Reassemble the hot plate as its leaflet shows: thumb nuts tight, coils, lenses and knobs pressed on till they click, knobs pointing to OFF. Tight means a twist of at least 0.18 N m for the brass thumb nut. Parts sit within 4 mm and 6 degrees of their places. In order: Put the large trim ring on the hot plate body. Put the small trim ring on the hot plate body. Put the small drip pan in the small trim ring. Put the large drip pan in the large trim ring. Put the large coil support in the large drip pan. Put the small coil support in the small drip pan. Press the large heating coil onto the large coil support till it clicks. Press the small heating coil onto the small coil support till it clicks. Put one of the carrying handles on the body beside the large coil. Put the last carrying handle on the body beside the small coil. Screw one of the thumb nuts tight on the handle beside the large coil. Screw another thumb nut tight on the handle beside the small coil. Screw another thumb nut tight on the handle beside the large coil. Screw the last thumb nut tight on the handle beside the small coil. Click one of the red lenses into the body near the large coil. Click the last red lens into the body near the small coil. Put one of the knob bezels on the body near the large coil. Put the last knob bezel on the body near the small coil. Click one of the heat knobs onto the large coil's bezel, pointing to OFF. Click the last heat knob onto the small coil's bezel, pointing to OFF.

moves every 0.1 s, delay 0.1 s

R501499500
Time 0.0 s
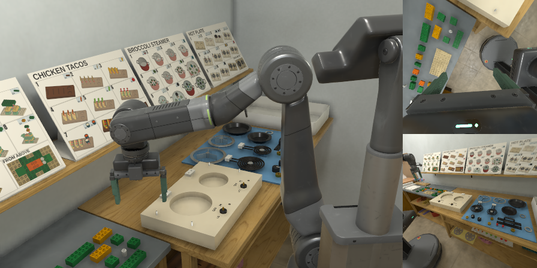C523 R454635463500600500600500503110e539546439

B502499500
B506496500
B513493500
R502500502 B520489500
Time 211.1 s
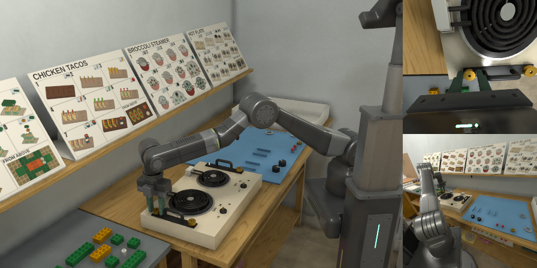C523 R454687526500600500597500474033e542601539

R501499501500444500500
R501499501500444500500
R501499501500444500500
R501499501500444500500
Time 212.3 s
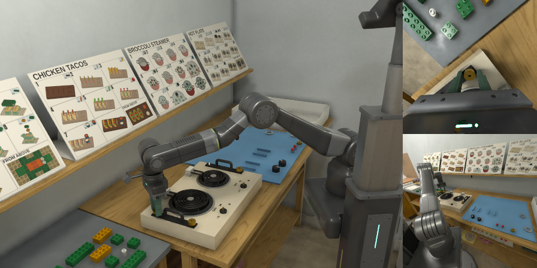C523 R453687526500600500438500579033e541601539

R501499501500444500500
R501499501500445500500
R501499501500445500500
R501499501500444500500
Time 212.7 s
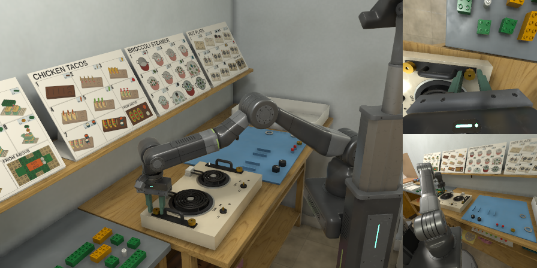C523 R453687526500600500402500518033e541601539

R502499501500444500500
R501499501500444500500
R501499500500444500500
R501499501500445500500
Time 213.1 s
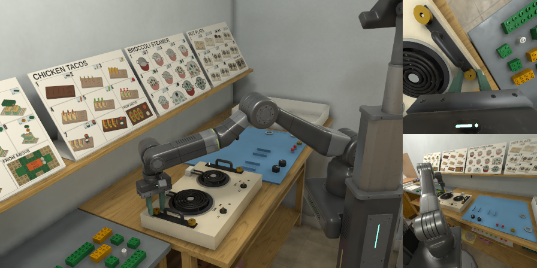C523 R453687526500600501421500439033e541601539

R501499501499448500467
R501499501499462500500
R501500501500478500500
R501499501500491500500
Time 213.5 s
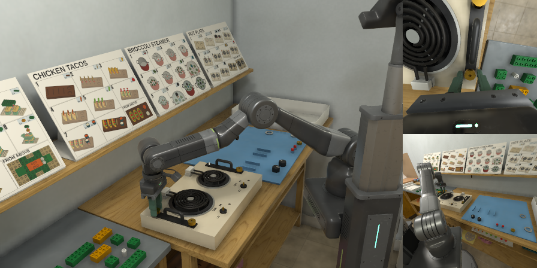C523 R453687526500600500476500403025e541601539

hold
R501499501500500500500
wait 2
R501499501500523500500
R501499501500546500500
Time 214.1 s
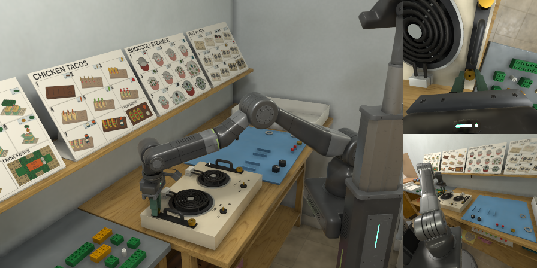C523 R453687526500600500475500403024e541601539

R501499501500555500500
R501499501500555500500
R501499501500555500500
R501499501500556500500
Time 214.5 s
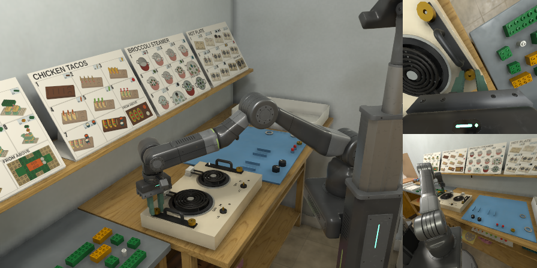C523 R453687526500600500408500460024e541601539

R501499501500556500500
R501499501500556500500
R501499501500556500500
R501499501500556500500
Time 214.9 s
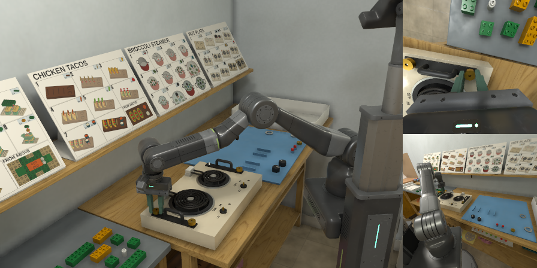C523 R453687526500600500409500542024e541601539

R501499501500556500500
R501499501500556500500
R501499501500556500500
R501499501500556500500
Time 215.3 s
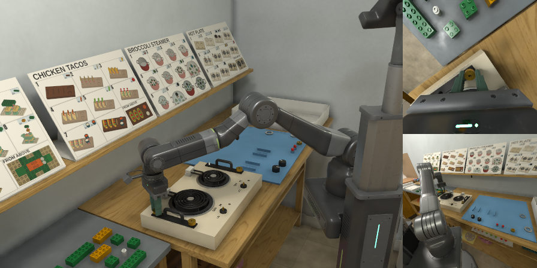C523 R453687526500600500470500595024e541601539

R501499501500555500500
R501499501500555500500
R501499501500556500500
R501499501500556500500
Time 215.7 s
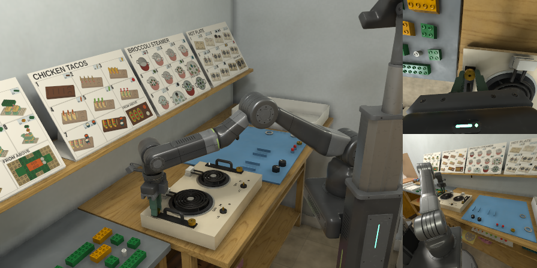C523 R453687526500600500550500587024e541601539

R501499501500556500500
R501499501500556500500
R501499501500556500500
R501499501500556500500
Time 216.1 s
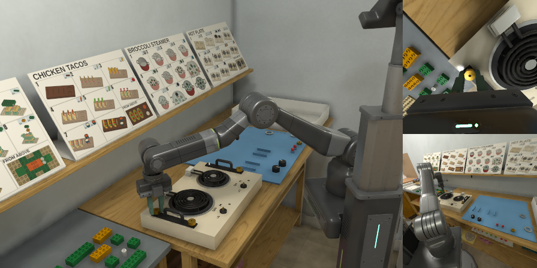C523 R453687526500600500595500532024e542601539

R501499501500556500500
R501498501500556500500
R501498501500555500500
R501498501500552500510
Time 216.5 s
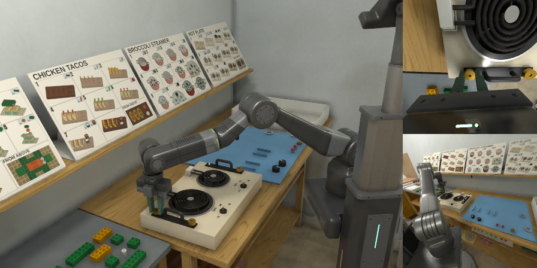C523 R453688526500600500587500451024e541601539

R501498501500538500509
R501498501500522500500
R501498501500510500500
hold
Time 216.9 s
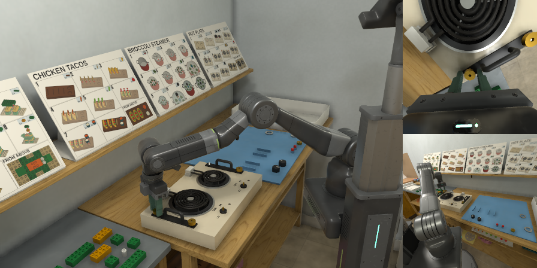C523 R453687526500600500554500416034e541601539

hold
hold
hold
R502500501500477500500
R502500501500454500500
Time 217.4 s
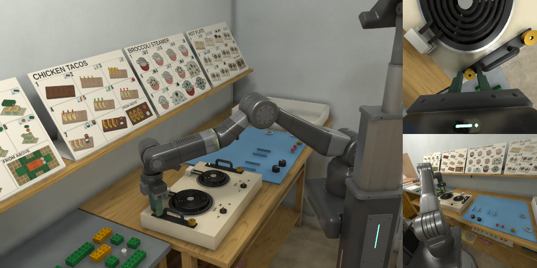C523 R453687526500600500564500423033e541601539

R501499501500445500500
R501499501500444500500
R501499501500444500500
R501499501500444500500
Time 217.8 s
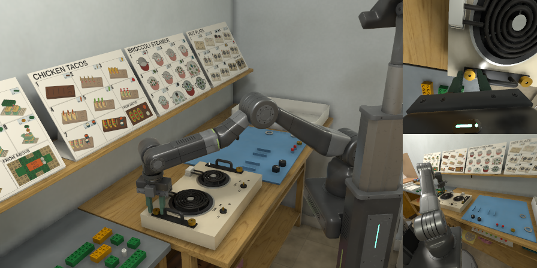C523 R454687526500600501600500495033e542601539

R501499501500444500500
R501499501500444500500
R501499501500445500500
R501499501500445499500
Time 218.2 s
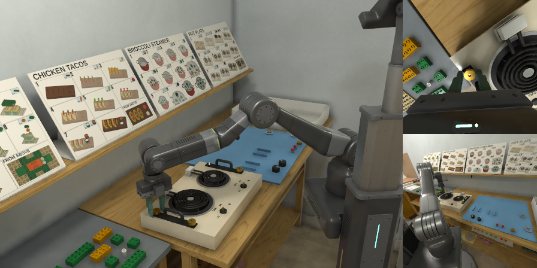C523 R454687526500600501578500563033e542601539

R501499501500444499500
R501499501500444500500
R501499501500444500500
R501499501500444500500
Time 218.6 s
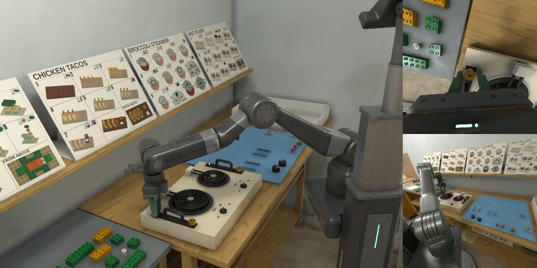C523 R454687526500600501506499600033e542601539

R501499501500444500500
R501499501500445500500
R501499501500445500500
R501499501500444500500
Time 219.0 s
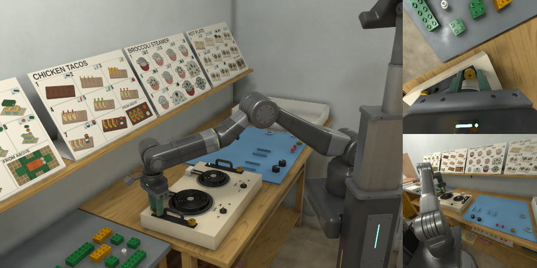C523 R453687526500600500424500565033e542601539

R501499501500444500500
R501499501500444500500
R501499501500444500500
R501499501500444500500
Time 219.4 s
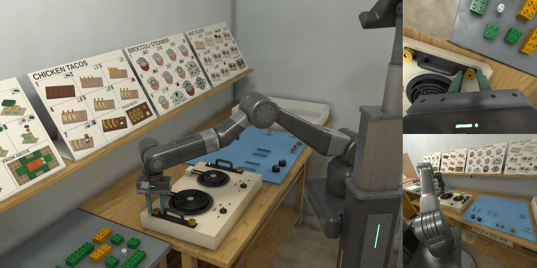C523 R453687526500600500400500497033e542601539

R501499501500444500500
R501500501500445500500
R501500501500445500500
R501499501500448500467
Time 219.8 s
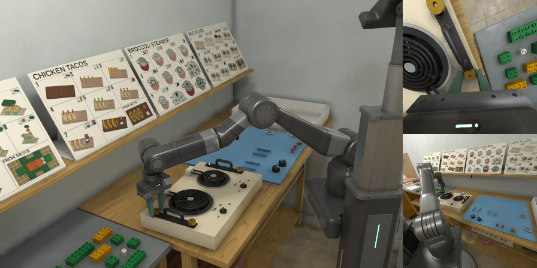C523 R453687526500600500443500418033e541601539

R501499501500462500500
R501499501500478500500
R502499501500491500500
R502499501
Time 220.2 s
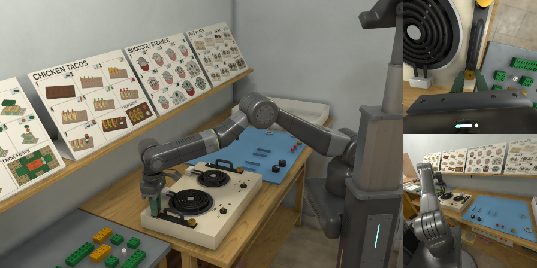C523 R453687526500600500478500402024e541601539

R502499501500500500500
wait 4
R502499501500523500500
R502499501500546500500
R502499501500555500500
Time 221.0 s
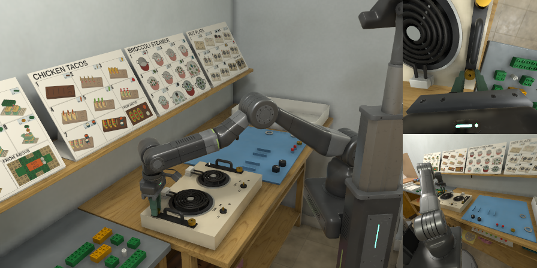C523 R453687526500600500467500406024e541601539

R502499501500556500500
R502499501500557500500
R501499501500557500500
R501499501500557500500
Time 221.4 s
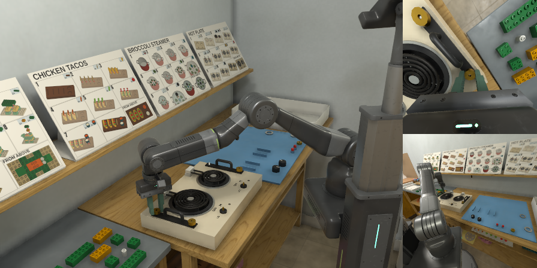C523 R453687526500600500408500460024e541601539

R501499501500557500500
R501499501500556500500
R501499501500556500500
R501499501500556500500
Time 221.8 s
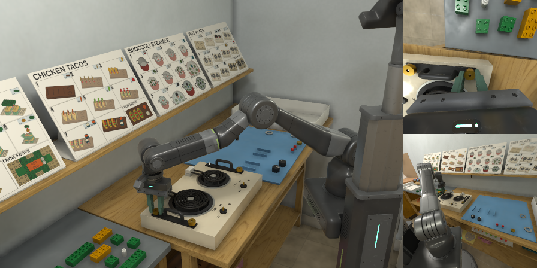C523 R453687526500600500409500541024e541601539

R501499501500556500500
R501499501500556500500
R501499501500556500500
R501499501501556500500
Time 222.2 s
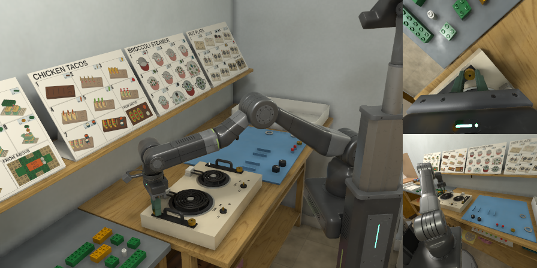C523 R454687526500600500470500595024e541601539

R501498501501556500500
R501498501500556500500
R501498501500556500500
R501498501501555500500
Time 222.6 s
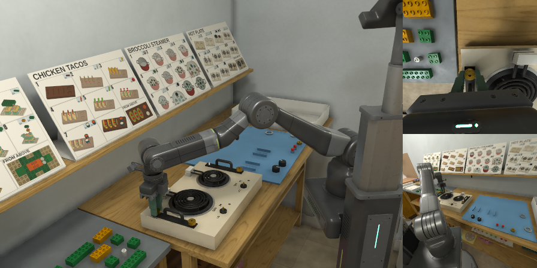C523 R454688526500600500550500587024e541601539

R501498501501555500500
R501498501500556500500
R501498502500556500500
R501498502500556500500
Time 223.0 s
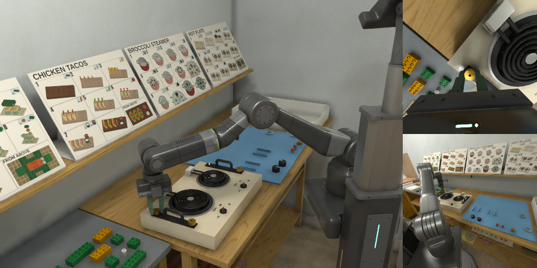C523 R453688526500600500599500511024e541601539

R501498502500556500500
R501498501500556500500
R501498501500553500510
R502498501500538500509
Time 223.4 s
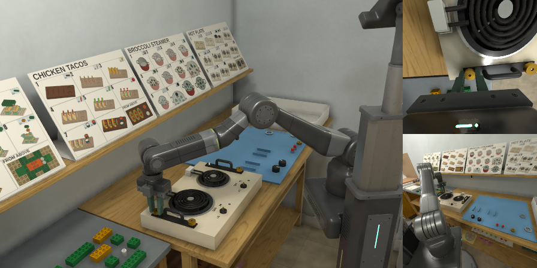C523 R453688526500600500576500434024e541601539

R502498501500521500500
R502498501500509500500
hold
R501500501
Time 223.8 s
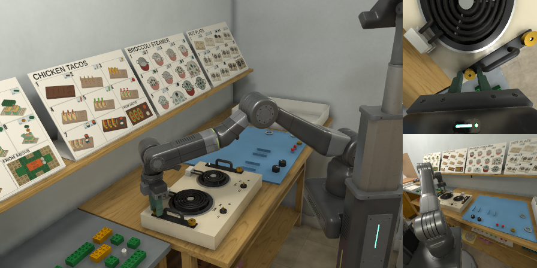C523 R454687526500600500554500416033e542600539

hold
hold
hold
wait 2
R501499501500477500500
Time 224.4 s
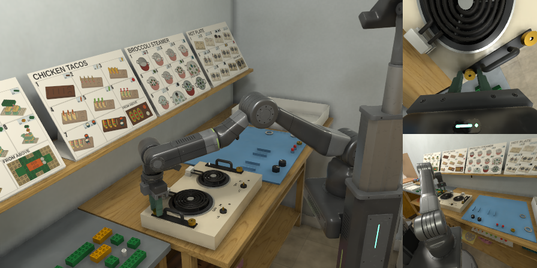C523 R454687526500600500554500416033e542601539

R501499501500454500500
R501499501500445500500
R501499501500445500500
R501499501500445500500
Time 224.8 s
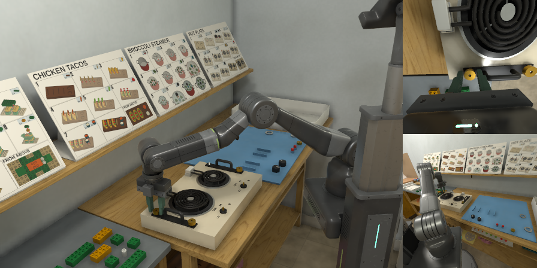C523 R453687526500600500594500465033e541601539

R501499501500444500500
R501499501500444500500
R501499501500444500500
R501499501500444500500
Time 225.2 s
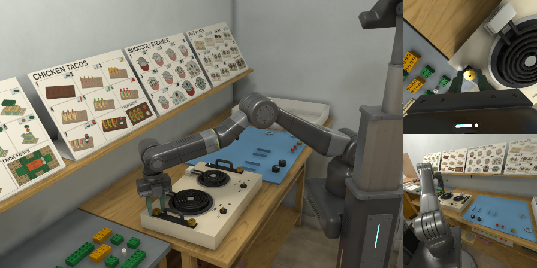C523 R453687526500600500589500545033e541601539

R501499501500444500500
R501499501500444500500
R501499501500445500500
R501499501500445500500
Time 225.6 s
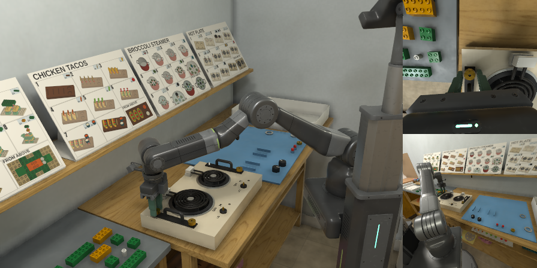C523 R453687526500600500517500599033e542601539

R501499501500444500500
R501499501500444500500
R501499501500444500500
R501499501500444500500
